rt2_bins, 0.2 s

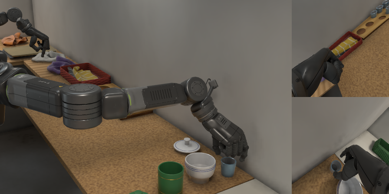R 457 -757 69, 21 3 -98, 15 -99 1, 38, tips 15 11 124, 15 83 125, 6 44 74, -10 40 66, -21 39 60. L 539 353 153, -5 -9 -99, -90 44 0, 0, tips 21 -44 81, 17 -48 125, 6 -43 74, -10 -40 66, -22 -39 60. Base. Camera -392 -1237 602, 68 65 -35, 69 -72 0

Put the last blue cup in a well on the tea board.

0 127 128 116 129 130 126 156 128 128 128 128 128 128 128 128 128 128 128 128 128 128 128 128 128 128 128 128 128 255 128 128 128 128 128 128 128 128 128 128 128 128 128 128 128 128 128 128
